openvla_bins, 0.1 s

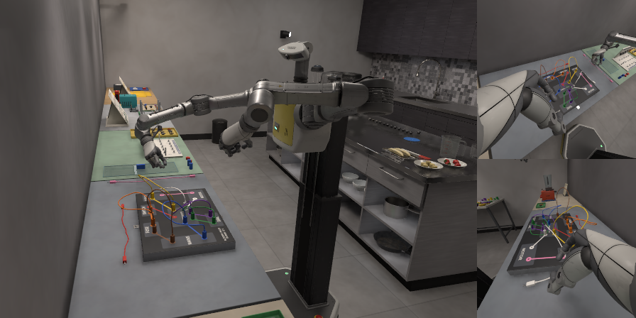R -368 36 1792, 59 78 23, -4 31 -95, 15, tips 16 29 122, 18 72 123, 7 47 80, -11 44 71. L -1 -33 1222, 21 50 84, 96 -26 -8, 14, tips 16 -29 122, 18 -72 124, 7 -47 80, -11 -43 71. Base. Camera 759, 4 -95 -32

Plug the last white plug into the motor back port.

127 143 134 128 128 128 37 128 128 128 128 128 128 128 128 128 128 128 128 128 128 128 128 128 128 35 128 128 128 128 128 128 128 128 128 128 128 128 128 128 128
